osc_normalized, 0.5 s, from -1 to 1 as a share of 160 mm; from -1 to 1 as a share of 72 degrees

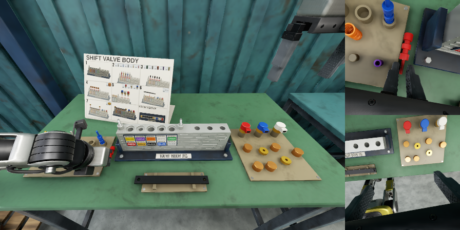R 350 -307 333, 0 0 -100, 0 -100 0, 110. L 400 185 32, 42 -6 -90, -12 -99 0, 14. Base. Head -8 40. Camera 124 -11 441, 76 -10 -64, -13 -99 0

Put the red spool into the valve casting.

[0.000, 0.000, 0.000, 0.000, 0.000, 0.000, -1.00, -0.006, -0.043, -0.036, 0.000, 0.000, 0.000, 0.75, 0.000, 0.000, 0.000, 0.000, 0.000]
